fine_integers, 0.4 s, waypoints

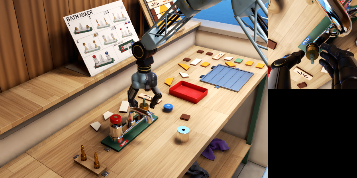R 757 -163 86, 1 0 -100, 78 63 1, 50, tips 0 -38 176, 30 36 178, 0 36 178, -30 35 178. Camera 111 793 820, 52 -70 -49, -81 -59 -2
75726,-16304,8621,13524,28283,39,5040,0,-3801,17591,3034,3562,17843,0,3569,17840,-3034,3498,17758

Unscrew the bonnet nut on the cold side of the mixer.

75706,-16224,8582,23684,20592,69,4978,0,-3768,17588,3034,3576,17849,0,3553,17850,-3034,3528,17765
